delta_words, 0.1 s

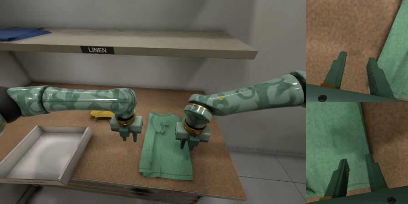R 137 447 252, 0 100 0, 100 0 -10, 27. L -97 442 285, -1 100 1, 100 1 -9, 34. Base. Head 6 40. Camera 516, 0 65 76, 100 0 0

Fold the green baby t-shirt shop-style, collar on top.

R right 23 down 4 away 33 open 3 L right 25 down 4 near 31 tipaway 0 B500500500
